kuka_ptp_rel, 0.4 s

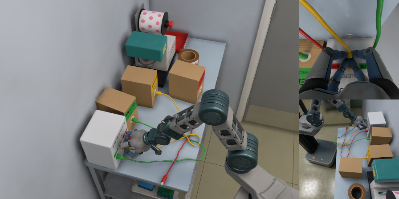R joints 15 -35 23 126 4 -15 -40, 701 104 871, 70 18 -69, 30 80 52, 8, tips 0 -18 155, 22 0 157, 0 8 151, -8 0 151. Torso joints 535. Camera 108 650 2089, 41 -52 -75, -82 -57 -5

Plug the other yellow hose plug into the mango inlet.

PTP_REL {A1 -0.44, A2 0.82, A3 1.81, A4 -2.90, A5 -0.31, A6 1.14, A7 -0.40}
GRIP(0.0)
SET_thumb({thumb_x 0.0, thumb_y 1.4, thumb_z -1.2})
SET_index({index_x 0.5, index_y -0.5, index_z 0.9})
